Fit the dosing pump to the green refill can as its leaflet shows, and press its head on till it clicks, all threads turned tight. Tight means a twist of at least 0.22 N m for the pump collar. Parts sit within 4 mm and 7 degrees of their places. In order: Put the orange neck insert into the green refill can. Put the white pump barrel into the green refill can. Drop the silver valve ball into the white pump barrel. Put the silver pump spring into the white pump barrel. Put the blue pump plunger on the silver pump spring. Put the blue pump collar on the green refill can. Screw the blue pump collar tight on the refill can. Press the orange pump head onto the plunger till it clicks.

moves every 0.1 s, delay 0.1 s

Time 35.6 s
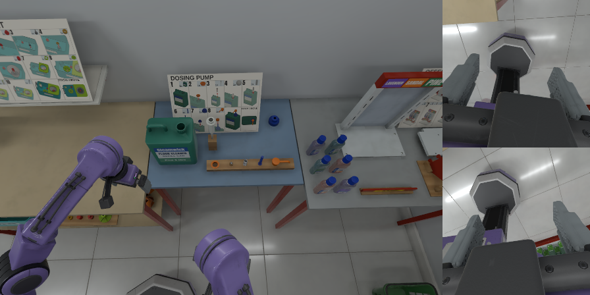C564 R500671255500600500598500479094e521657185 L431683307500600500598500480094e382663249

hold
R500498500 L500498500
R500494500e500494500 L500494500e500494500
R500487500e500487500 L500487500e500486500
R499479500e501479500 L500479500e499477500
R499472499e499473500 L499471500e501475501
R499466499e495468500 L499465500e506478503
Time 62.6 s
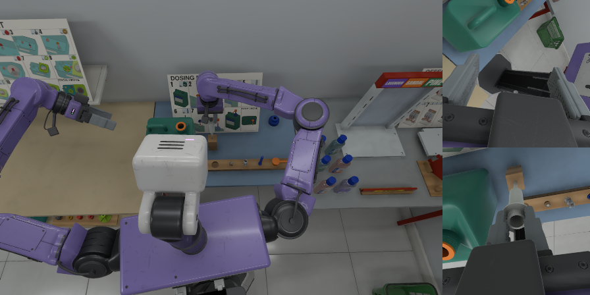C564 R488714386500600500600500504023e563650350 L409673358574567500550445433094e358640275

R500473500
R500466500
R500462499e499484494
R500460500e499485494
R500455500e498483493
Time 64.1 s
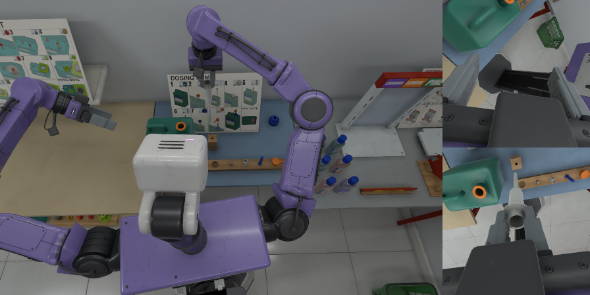C564 R485653385500600500600500504023e548623338 L409673358574567500550445433094e358640275

R453488488e457493495
R450497488e458499496
R449502487e457502497
R454503487
R461503489
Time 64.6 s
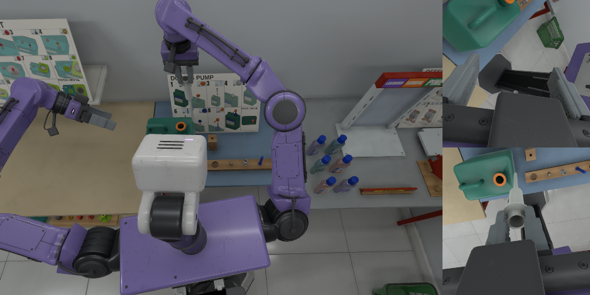C564 R467649380501600500600499504023e531622336 L409673358574567500550445433094e358640275

R473502492
R485501496
hold
hold
hold
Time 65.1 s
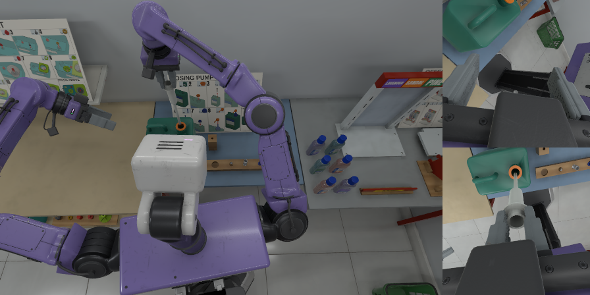C564 R458650377500600500600500504023e525622335 L409673358574567500550445433094e358640275

hold
R500511498
R500523497
R500542498e521509513
R501554499e523515518
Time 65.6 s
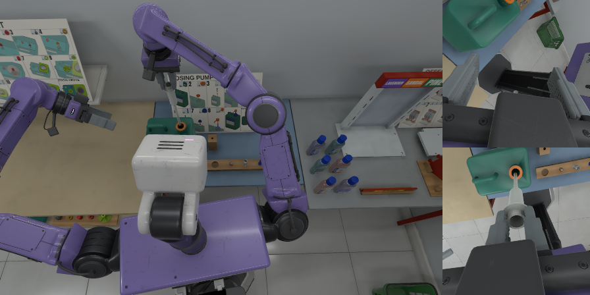C564 R458654377500600500600500504023e528623336 L409673358574567500550445433094e358640274

R500564501e522520520
R500568501e519522520
R500565500e515522517
R500559500e512521515
R500553499e508520513
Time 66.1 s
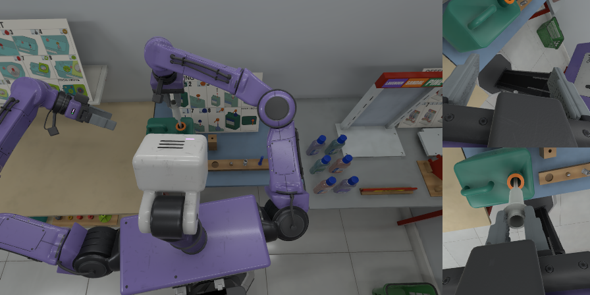C564 R458679377500600500600500504023e535631344 L409673358574567500550445433094e358640274

R500550500e506519512
R500549500e505519511
R500547500e505518509
R500542500e503517508
R500536500e502516507
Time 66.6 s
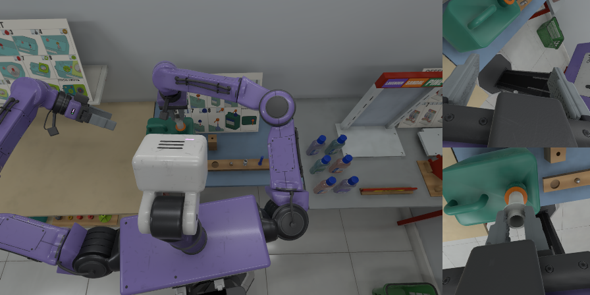C564 R458699377500600500600500504023e536639348 L409673358574567500550445433094e358640274

R501529500
R501523500
R500514499
R500507499
hold
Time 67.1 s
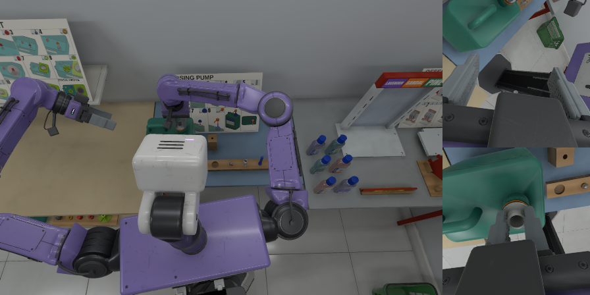C564 R458709377500600500600500504023e536643350 L409673358574567500550445433094e358640274

hold
hold
R500500500500500500510
hold
hold
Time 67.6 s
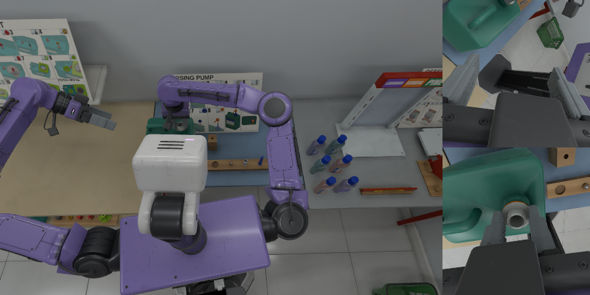C564 R458710377500600500600500504033e536643350 L409673358574567500550445433094e358640275

hold
R501498500
R501489500
R505480499
R519477495
R537481490e539487494
R553489486e555491493
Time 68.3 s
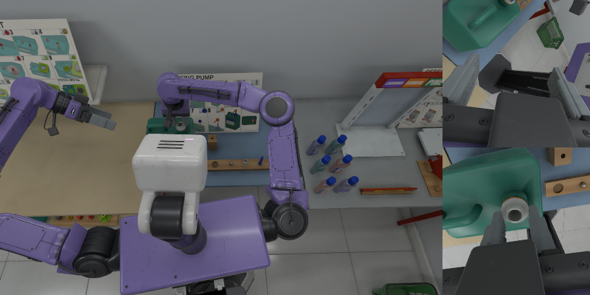C564 R460704376500600500600500504033e541639348 L409673358574567500550445433094e358640275

R562499484e563497491
R565509483e564503489
R563519483e562508487
R558530483e555515488
R552540483e549521489
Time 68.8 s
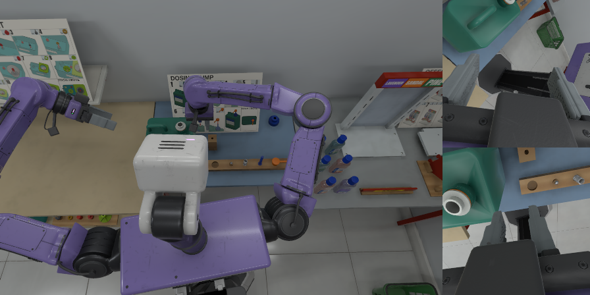C564 R484706371499600501600501504033e566640345 L409673358574567500550445433094e358640275

R545549484e542525491
R539554485e536527492
R535558486e528528494
R532559487e525529494
R528561488e520530496
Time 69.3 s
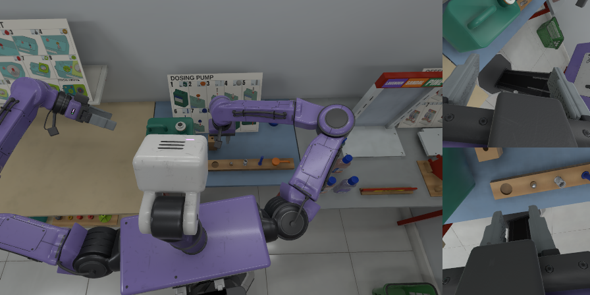C564 R501726365500600500600500504033e580651342 L409673358574567500550445433094e358640274

R523562489e515530498
R517562490e507529502
R511558491e502526504
R506547494
R502535496
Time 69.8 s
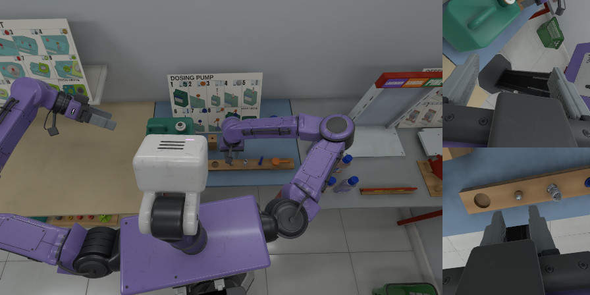C564 R509750361500600499600500504033e583662343 L409673358574567500550445433094e358640274

R501521498
hold
hold
hold
hold
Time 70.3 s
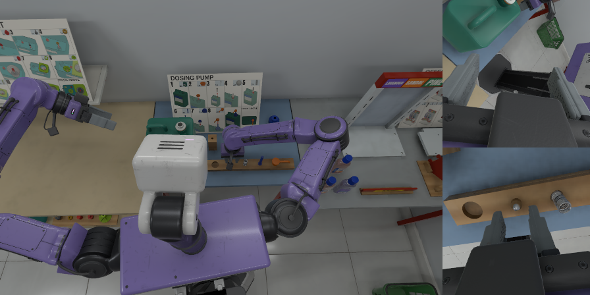C564 R510757361500600500600500505033e582664343 L409673358574567500550445433094e358640274

R499508500
R499517500
R500524499501500500500
R500523499e498512503
R501516500
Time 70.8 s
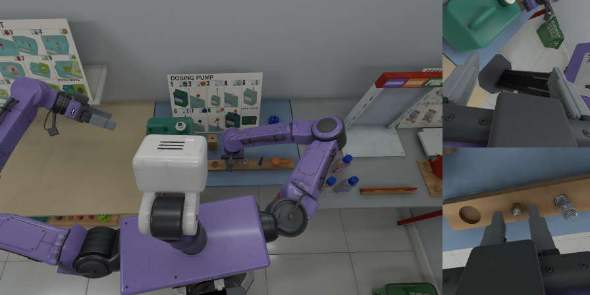C564 R510763360500600500600500504033e581666345 L409673358574567500550445433094e358640274

R500508500
hold
hold
hold
R500500500500500500474
hold
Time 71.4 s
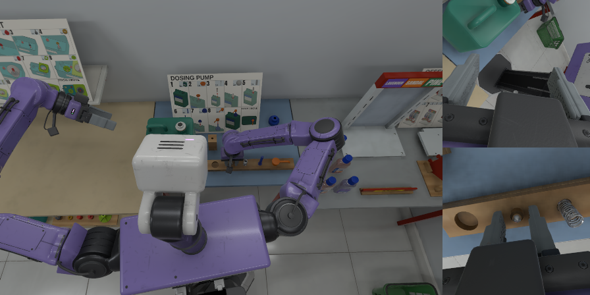C564 R510765360500600501600500504028e581668345 L409673358574567500550445433094e358640275

hold
hold
R500494500
R500483501500500500496
R500467502
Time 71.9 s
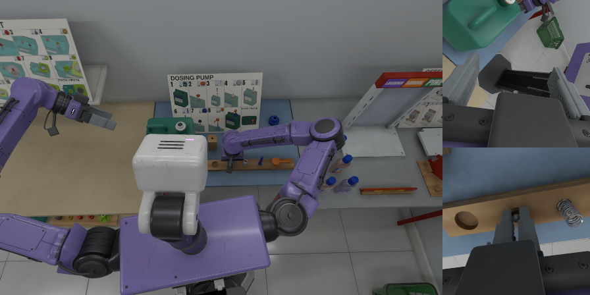C564 R510764361500600501600500504010e581667345 L409673358574567500550445433094e358640275

R500451503e512478490
R497439505e509474490
R493433506e506472491
R488431507e500469494
R481431508e492467498
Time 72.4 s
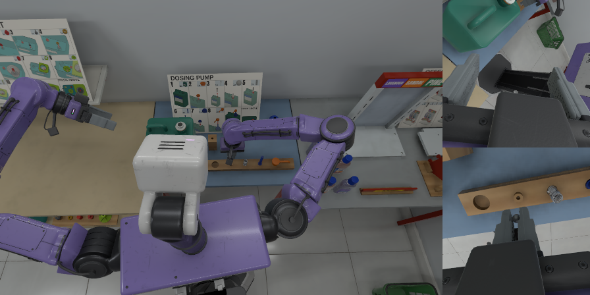C564 R508741363500600501600500504010e584657341 L409673358574567500550445433094e358640275

R476432509e485467501
R472433511e479467503
R470435511e476467503
R467436512e471468504
R463440512e466470505
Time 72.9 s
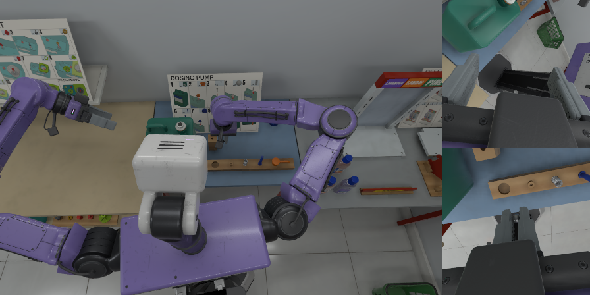C564 R498715367500600501600500504010e576644342 L409673358574567500550445433094e358640275

R456447513
R448457515
R439469516e441484512
R435481517500500501500e437493513
R434491516e436501512
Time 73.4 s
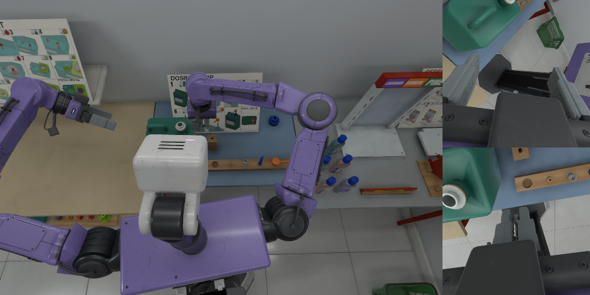C564 R477698372501600500600499504010e556635345 L409673358574567500550445433094e358640275

R441499515e442505509
R452506512e452508507
R467512508e468510505
R482517504
R493516502
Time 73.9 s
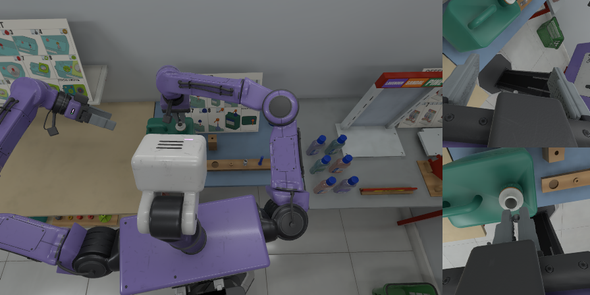C564 R458700376500600500600500504010e537638348 L409673358574567500550445433094e358640275

R499511501
hold
R500502500
hold
hold
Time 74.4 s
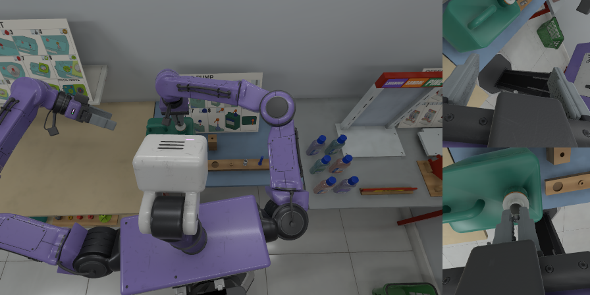C564 R458703377500600500600500504010e537639348 L409673358574567500550445433094e358640275

R500505501
R500509501
R500512501
R500512501
hold
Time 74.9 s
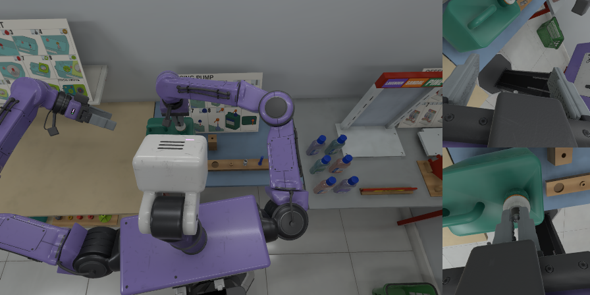C564 R458706377500600500600500504010e536640349 L409673358574567500550445433094e358640274

R500505500
hold
hold
hold
R500499500500500500525
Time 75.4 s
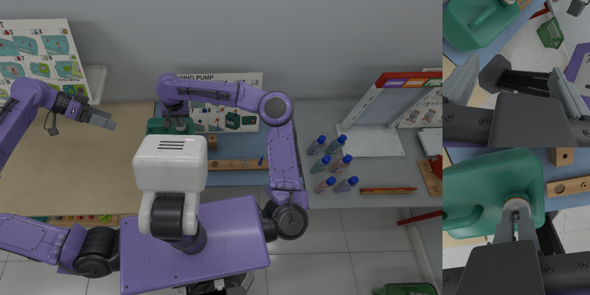C564 R458707377500600500600500504010e536641349 L409673358574567500550445433094e358640275

hold
hold
hold
R501499500
R506491500
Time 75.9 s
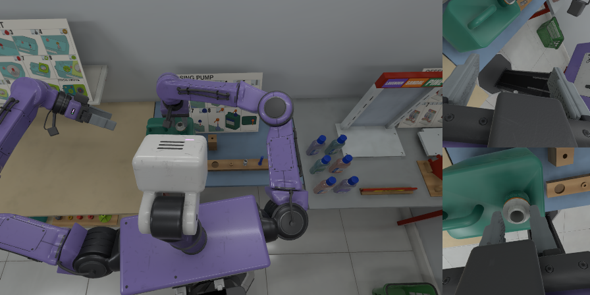C564 R458707377500600500600500504035e536641349 L409673358574567500550445433094e358640275

R513484500e514494498
R530484499e530492497
R548491498e546495497
R562499498e558498494
R569506497e563503491
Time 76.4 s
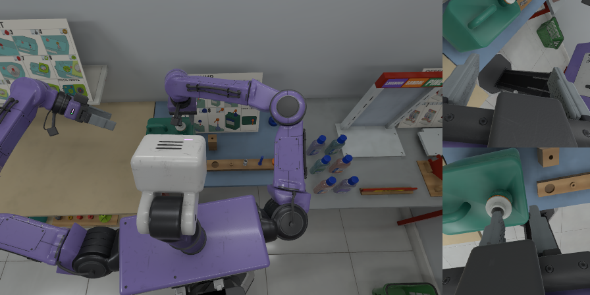C564 R470702377499600501600501504035e549638348 L409673358574567500550445433094e358640274

R569514496e563507488
R567521493e561513486
R563530491e556517485
R559538488e552522485
R555544487e547525484
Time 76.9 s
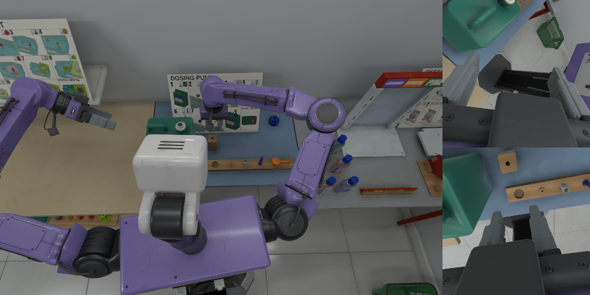C564 R496711375499600501600501504035e573643343 L409673358574567500550445433094e358640274

R551548485e544527483
R549550485e539529482
R547550484e537530480
R545552484e534531479
R542553482500500499500
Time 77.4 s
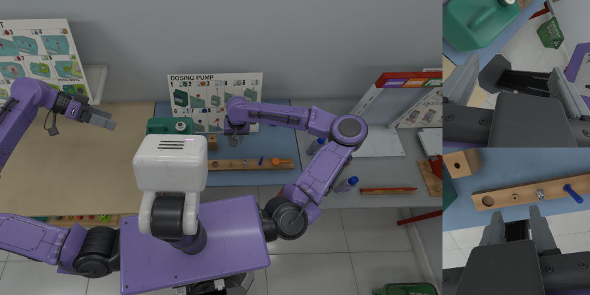C564 R516731370499600500600501504035e590655336 L409673358574567500550445433094e358640274

R534554480
R525552479
R515544482
R507533485
R503520491
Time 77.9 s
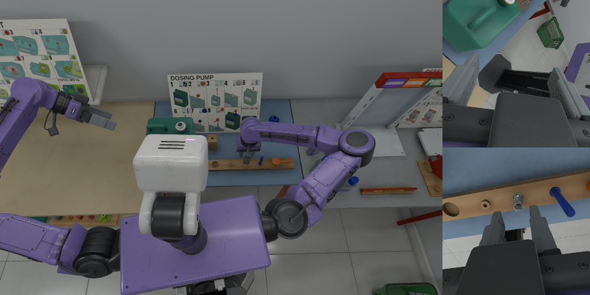C564 R526750362500600500600500504035e597663331 L409673358574567500550445433094e358640274

hold
hold
hold
hold
R500510500e499506502
R500519500e496510505
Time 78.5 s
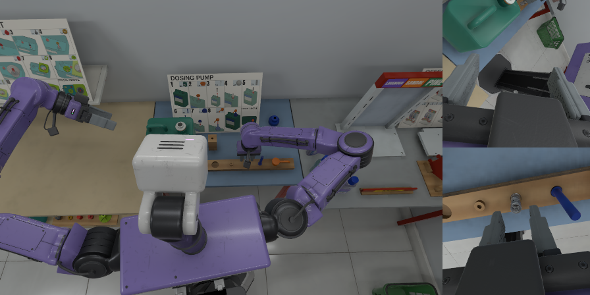C564 R526753361500600500600500504035e597664331 L409673358574567500550445433094e358640275

R500526500
R500525500
R500517500
hold
R500503500
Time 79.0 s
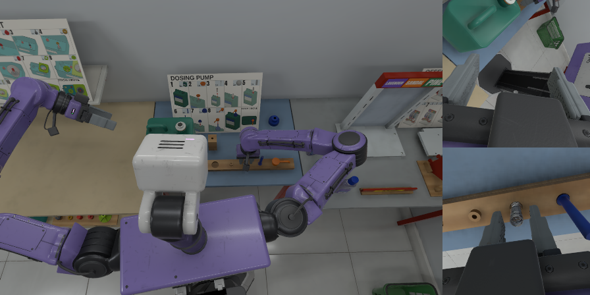C564 R526761361500600500600500504035e595667333 L409673358574567500550445433094e358640274

hold
hold
hold
R500500500499500500477
hold
hold
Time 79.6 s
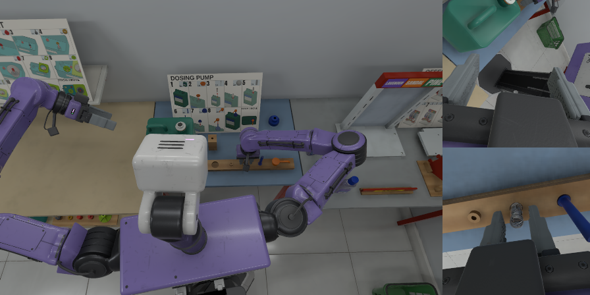C564 R526762361500600500600500504017e595667333 L409673358574567500550445433094e358640275

hold
R500495500
R500486500500500500494
R500475503
R500464509
R496453515
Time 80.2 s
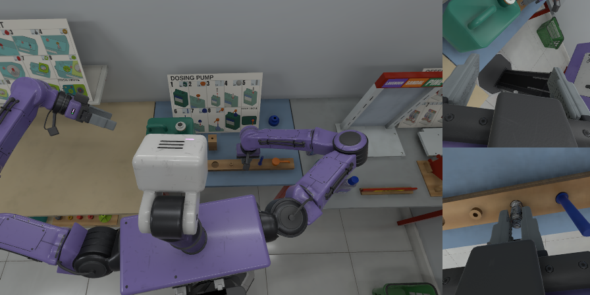C564 R526757362500600500600500504017e596665332 L409673358574567500550445433094e358640275

R491443520e499481499
R482437521500500500500
R474436519
R466437516
R461438514e472468517
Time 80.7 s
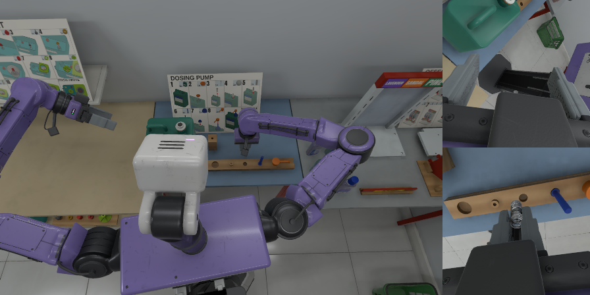C564 R520734369500600500600500504017e592655334 L409673358574567500550445433094e358640275

R458438513e468468517
R458439512e466469515
R457440512e463468513
R456441511e461468511
R452444511e456470511
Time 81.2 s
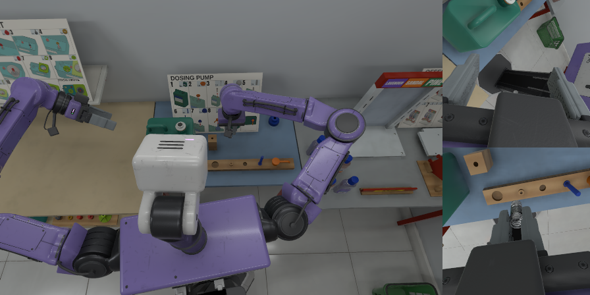C564 R504710374500600500600500504017e578642340 L409673358574567500550445433094e358640275

R447449510e451472511
R441459508e445477511
R434470506e439482511
R431481503e436489510
R429490502e434495509
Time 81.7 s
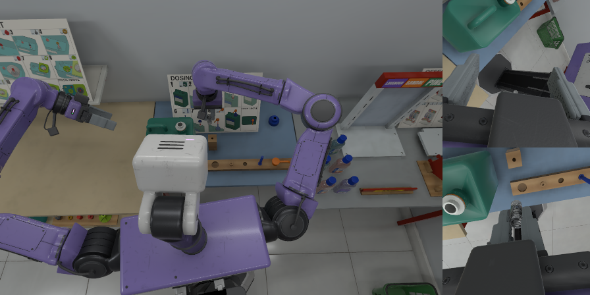C564 R481692377501600499600499504017e555633344 L409673358574567500550445433094e358640275

R435498500e440501507
R447506500
R464512500
R480517500
R492517501
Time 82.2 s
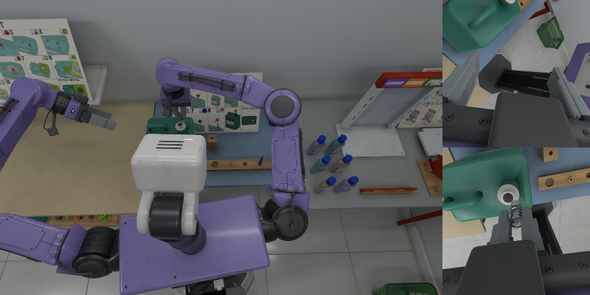C564 R459692377501600499600499504017e536634346 L409673358574567500550445433094e358640275

hold
hold
hold
hold
hold
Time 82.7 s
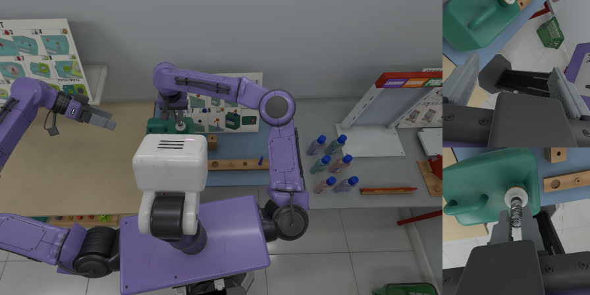C564 R458696377500600500600500504017e536635346 L409673358574567500550445433094e358640275

R501502500
R501505500
R501508499
R500509499
R500507499
hold
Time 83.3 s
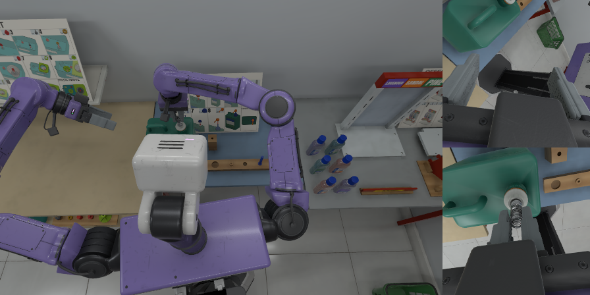C564 R458698377500600500600500504017e536636347 L409673358574567500550445433094e358640274

hold
hold
hold
R500508500
R500517500e501510505
R500523500
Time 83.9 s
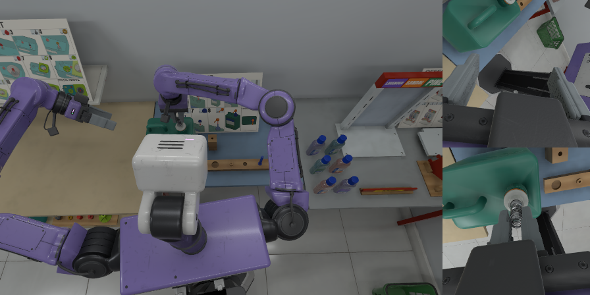C564 R458700377500600500600500504017e536637347 L409673358574567500550445433094e358640275

R500523500 L500500500
R500516501
hold
hold
R500500499
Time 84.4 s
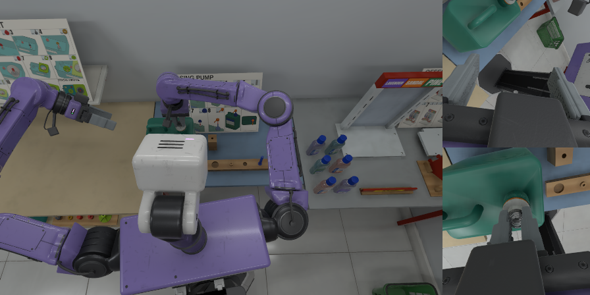C564 R458707377500600500600500504017e536640349 L409673358574567500550445433094e358640274

hold
hold
R501500500500500500515
hold
hold
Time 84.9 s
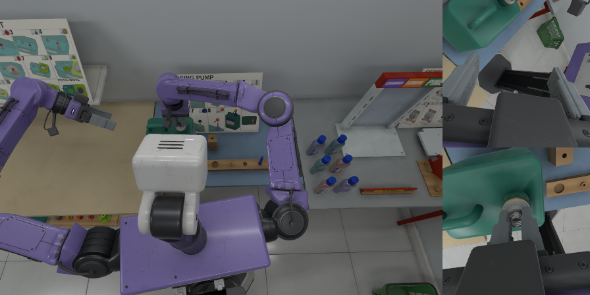C564 R458707377500600500600500504032e536640349 L409673358574567500550445433094e358640274

hold
R502495500
R507486500
R520483500
R537487500e536493497
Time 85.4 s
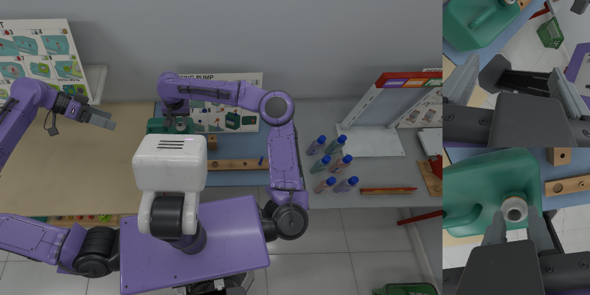C564 R460704377500600500600500504032e538638348 L409673358574567500550445433094e358640274

R553494500e551497496
R564501500e560501494
R568506500e562504490
R569511498e562507487
R567516495e560511485
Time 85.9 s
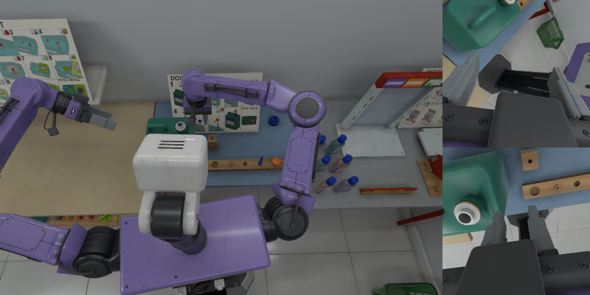C564 R483704377499600500600501504032e561638346 L409673358574567500550445433094e358640274

R565520493e558514482
R564525491e556519480
R563529489e554522477
R561532488e551525475
R560533488e550527471
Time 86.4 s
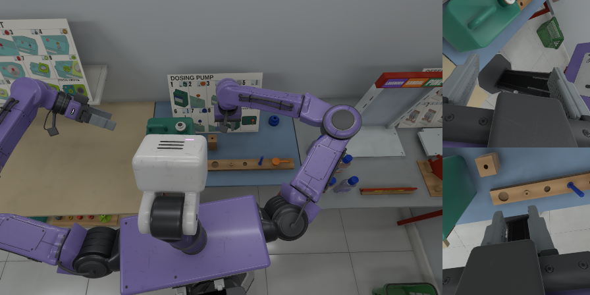C564 R508713375499600500600501504032e583646338 L409673358574567500550445433094e358640274

R560534487
R560534487
R559535486
R557536486
R550539483
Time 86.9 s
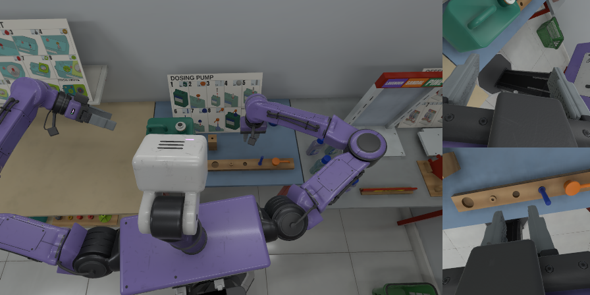C564 R532727370499600500600501504032e601658324 L409673358574567500550445433094e358640274

R540542480
R527541478
R515534481
R507523486
hold
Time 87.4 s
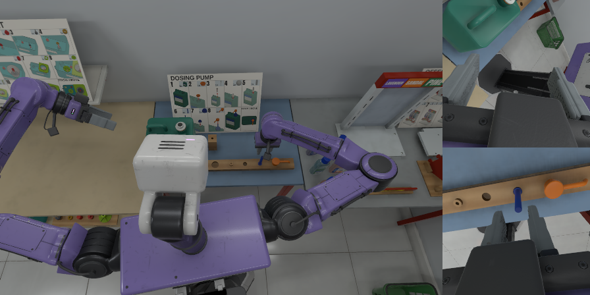C564 R543742363500600500600500504032e608667314 L409673358574567500550445433094e358640274

R501505497
hold
hold
hold
R500507500
R500515500
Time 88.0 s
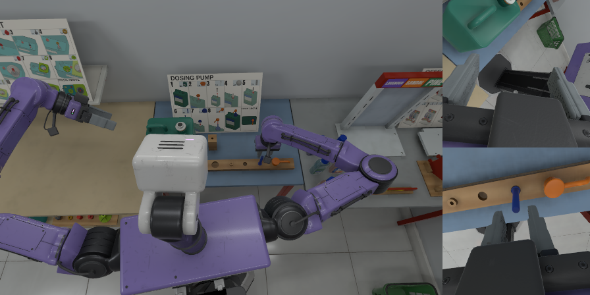C564 R544743362500600500600500504032e609667313 L409673358574567500550445433094e358640274

R500523500
R500526500
R500524500501499500500
R500520499
R500513499
